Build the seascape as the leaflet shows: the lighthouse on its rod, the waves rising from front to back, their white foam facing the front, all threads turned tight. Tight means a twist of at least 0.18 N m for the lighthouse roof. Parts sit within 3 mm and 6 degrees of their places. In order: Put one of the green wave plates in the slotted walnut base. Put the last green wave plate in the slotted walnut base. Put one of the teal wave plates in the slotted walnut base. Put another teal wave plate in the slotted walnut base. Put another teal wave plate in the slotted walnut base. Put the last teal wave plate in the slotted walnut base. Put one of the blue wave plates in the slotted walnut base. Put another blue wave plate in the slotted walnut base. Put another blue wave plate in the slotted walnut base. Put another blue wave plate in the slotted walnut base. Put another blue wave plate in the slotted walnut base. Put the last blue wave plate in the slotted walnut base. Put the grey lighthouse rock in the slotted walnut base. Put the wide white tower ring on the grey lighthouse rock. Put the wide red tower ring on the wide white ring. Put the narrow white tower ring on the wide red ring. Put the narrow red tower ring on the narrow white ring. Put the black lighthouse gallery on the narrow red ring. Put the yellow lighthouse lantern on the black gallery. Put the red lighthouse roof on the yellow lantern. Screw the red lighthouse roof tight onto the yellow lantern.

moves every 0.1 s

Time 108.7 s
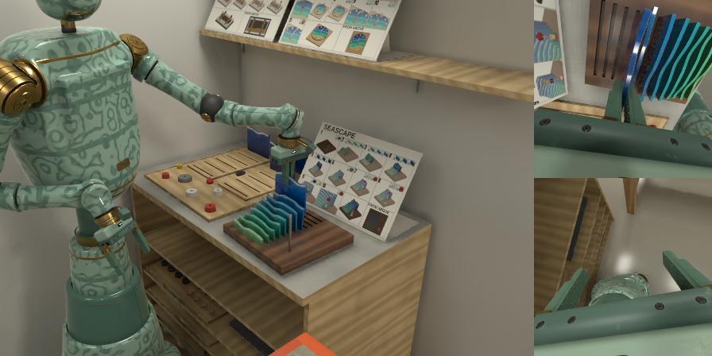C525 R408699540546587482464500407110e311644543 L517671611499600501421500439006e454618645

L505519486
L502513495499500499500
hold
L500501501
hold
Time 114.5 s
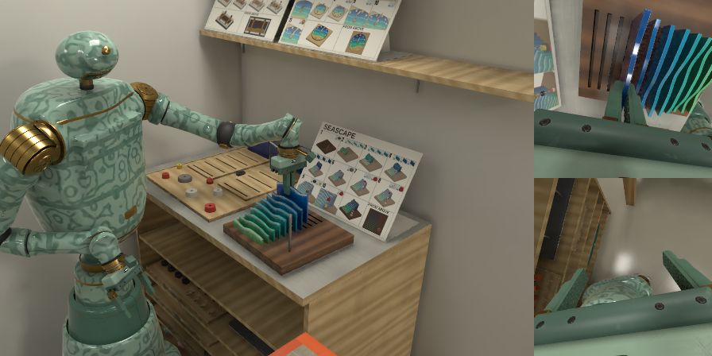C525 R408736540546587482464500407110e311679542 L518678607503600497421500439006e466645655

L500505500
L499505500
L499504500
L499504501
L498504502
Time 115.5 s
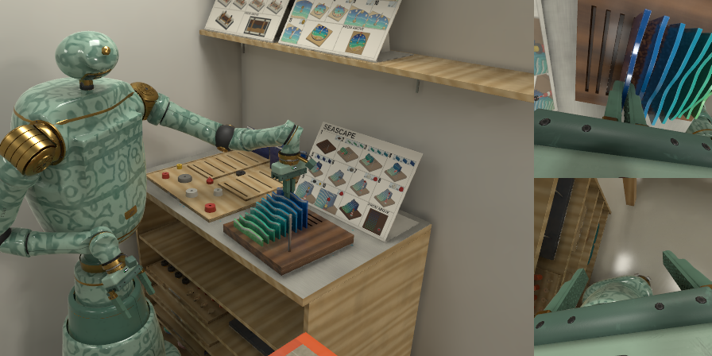C525 R409736540546587482464500407110e311679542 L518684607500600498421499439006e465647653

L502502500499500504500
L502500500499500503500
L501500500499500501500
hold
L499500500
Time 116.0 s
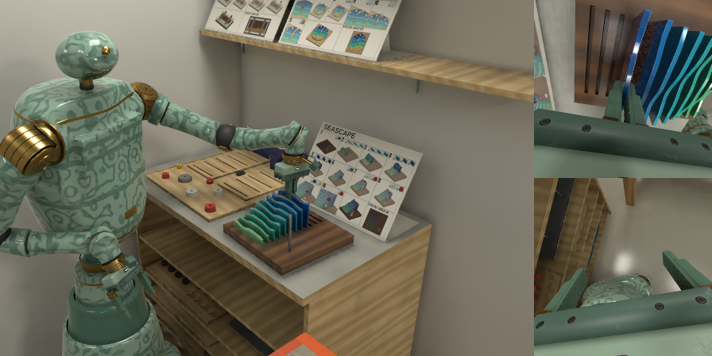C525 R408736540546587482464500407110e311679542 L519684607496600497421495439006e466646651

L499500500500500500510
L499500500500500500504
hold
hold
hold
hold
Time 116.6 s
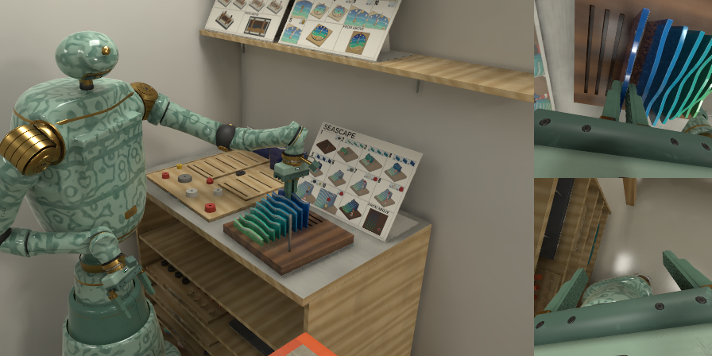C525 R408736540546587482464500407110e311679542 L519684607496600497421495439009e466646652

L499498499502500497500
L497494498504500495500
L497482498503500496500
L499470500
L500472508e507478513
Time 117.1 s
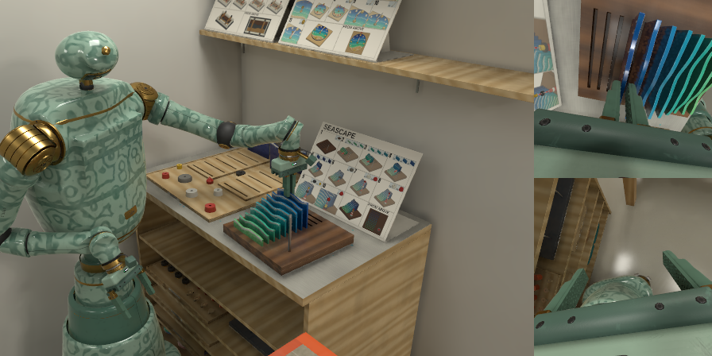C525 R408736540546587482464500407110e311679542 L518677607501600501421501439009e467643653

L501481517
L501487528
L502489536
L503489543e496487536
L503490548e494487538
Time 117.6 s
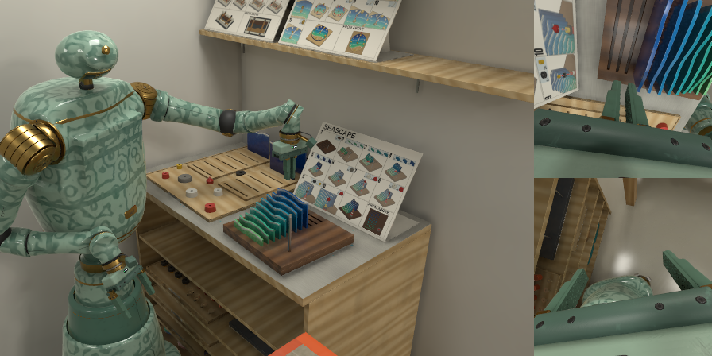C525 R409736540546587482464500407110e312679542 L519669622501600501421501439009e467636667

L502490551500499501500e491491536
L503491552
L503492552
L503493552500499500500
L503493552
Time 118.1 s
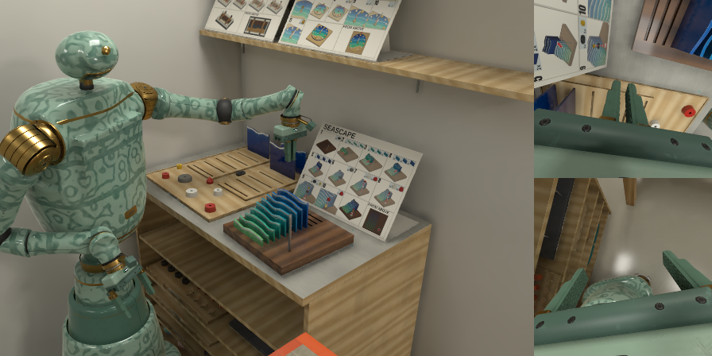C525 R408736540546587482464500407110e311679542 L521665649501600500421501438009e461632685

L503493551
L503493551e490497517
L504493551
L504494551500499500500
L504495551
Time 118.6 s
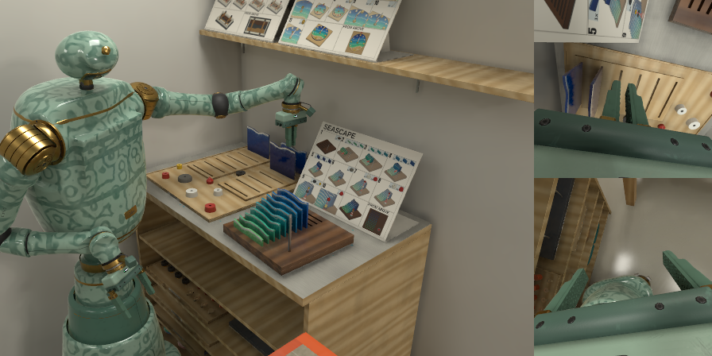C525 R408736540546587482464500407110e311679542 L522661677501600500422500438009e456629694

L504499550
L504504550
L503508550501499500500
L503510549
L503512544
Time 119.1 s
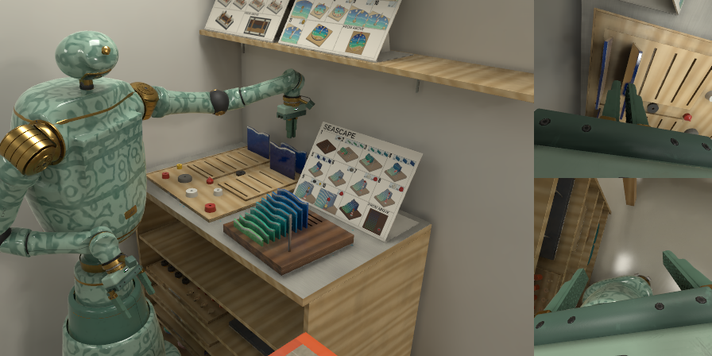C525 R408736540546587482464500407110e311679542 L524664704500600500422500437009e454627696

L502515536
L502518524
L502518514
L501511506
hold
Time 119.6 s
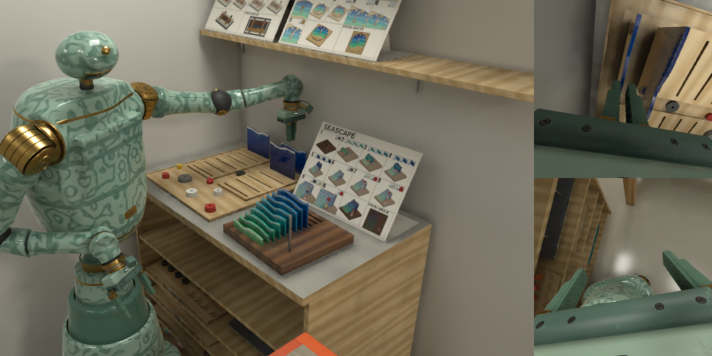C525 R409736540546587482464500407110e311679542 L524672716500600500422500437009e456627695

L500500500
L500500500500500500500
hold
hold
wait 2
L500499499
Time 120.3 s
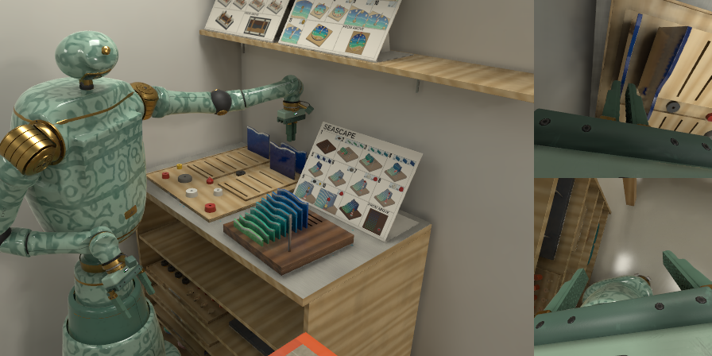C525 R408736540546587482464500407110e311679542 L524672716500600500422500437009e456627694

hold
hold
hold
L500508499500500500513
L500518499
L500523499
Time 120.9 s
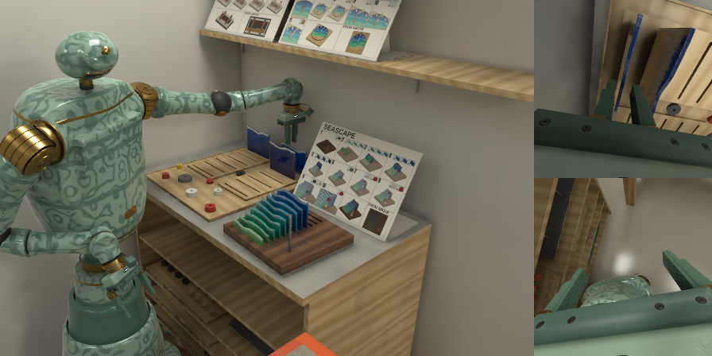C525 R408736540546587482464500407110e311679542 L524676715500600500422500437022e456628694

L500523500
L500520500
L500516500
L500508500
hold
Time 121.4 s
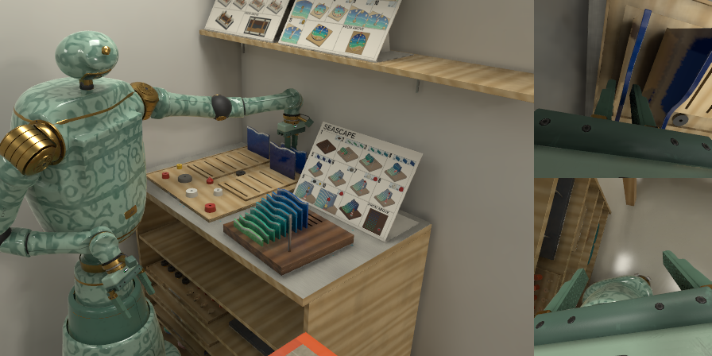C525 R409736540546587482464500407110e311679542 L525685715500600500422500437022e456631693

hold
L499500500500500500478
hold
hold
hold
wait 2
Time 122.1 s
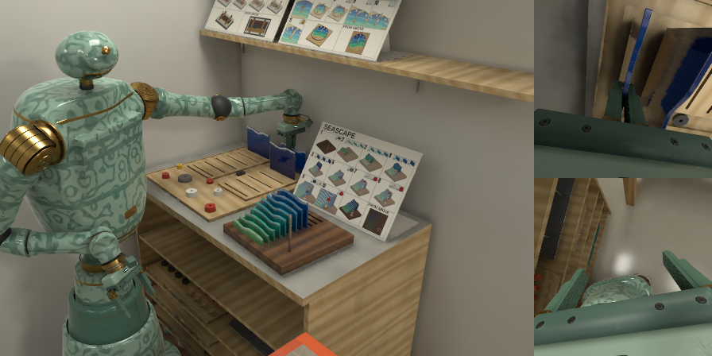C525 R408736540546587482464500407110e311679542 L524685715500600500422500437006e456631693

L500493500
L500484500
L500472499
L499463498
L498454494
